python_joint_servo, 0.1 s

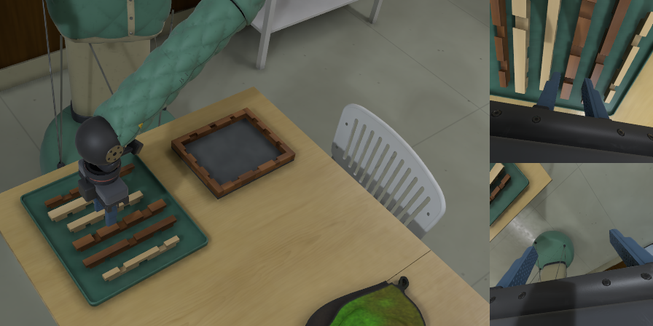R joints 123 69 -99 121 -69 103 -127, 590 -374 313, 0 0 -100, 0 -100 0, 110. L joints 118 8 -130 86 125 -61 173, 827 -75 80, -1 0 -100, 90 43 -1, 34. Torso joints 483. Camera 1646 -97 1120, -64 24 -73, 22 97 12
right.servo_j([2.146, 1.209, -1.719, 2.110, -1.200, 1.799, -2.215])
right.gripper.move(0.110)
left.servo_j([2.067, 0.145, -2.274, 1.501, 2.185, -1.062, 3.024])
left.gripper.move(0.034)
torso.move(0.483)

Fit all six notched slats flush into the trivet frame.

right.servo_j([2.148, 1.209, -1.719, 2.108, -1.199, 1.800, -2.215])
left.servo_j([2.051, 0.132, -2.311, 1.509, 2.184, -1.015, 3.024])
torso.move(0.482)
